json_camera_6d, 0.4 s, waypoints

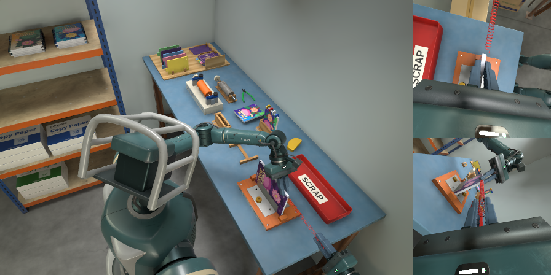R 379 341 958, -41 -65 64, 18 -75 -64, 12. L 297 205 1085, 21 94 25, -92 28 -28, 8. Base. Camera 1898, 0 -71 -71
{"right": {"position": [0.379, 0.341, 0.958], "rotation": [-0.896, 0.145, -0.420, 0.180, -0.745, -0.642], "gripper": 0.012}, "left": {"position": [0.297, 0.205, 1.085], "rotation": [0.339, 0.170, -0.925, -0.916, 0.283, -0.283], "gripper": 0.008}, "base": [0.000, 0.000, 0.000]}

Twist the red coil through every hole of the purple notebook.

{"right": {"position": [0.379, 0.337, 0.961], "rotation": [-0.896, 0.141, -0.421, 0.185, -0.743, -0.643], "gripper": 0.009}, "left": {"position": [0.298, 0.206, 1.085], "rotation": [0.354, 0.171, -0.920, -0.911, 0.286, -0.297], "gripper": 0.005}, "base": [0.000, 0.000, 0.000]}
